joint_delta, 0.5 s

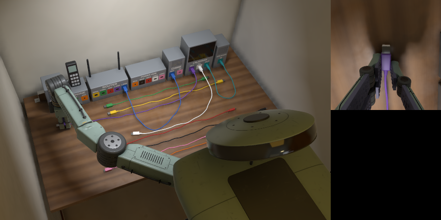R joints -57 97 98 47 -98 -88 -70, 796 398 828, 1 4 -100, 99 -16 0, 14. Torso joints 619. Base. Camera -181 417 2123, 54 -28 -79, -39 -92 6

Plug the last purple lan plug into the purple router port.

R492558483618459477611486 B500500500
